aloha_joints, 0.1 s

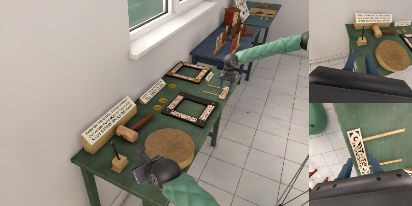R joints 81 72 -95 112 -98 78 -49, 671 -451 825, 0 0 -100, 100 0 0, 48. L joints 36 90 -42 116 -94 33 1, 727 527 995, 71 -34 -61, -43 -90 0, 30. Torso joints 627. Base. Camera 376 1005 1688, 42 -71 -57, -86 -50 -1
[0.631, 1.562, -0.726, 2.020, -1.638, 0.572, 0.025, 0.27, 1.409, 1.252, -1.653, 1.953, -1.714, 1.365, -0.854, 0.44, 0.627, 0.000, 0.000, 0.000]

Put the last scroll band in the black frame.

[0.631, 1.563, -0.726, 2.020, -1.639, 0.572, 0.025, 0.27, 1.405, 1.254, -1.654, 1.953, -1.717, 1.363, -0.854, 0.44, 0.627, 0.000, 0.000, 0.000]
